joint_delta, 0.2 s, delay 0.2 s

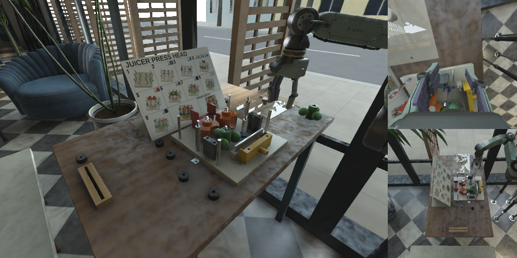R joints 94 102 -69 127 -68 98 -40, 536 -161 138, 0 1 -100, -98 21 0, 57. Torso joints 611. Base. Camera 273 478 422, 64 -55 -54, -66 -75 -1

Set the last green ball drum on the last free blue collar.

R606492466437461504323500 T501
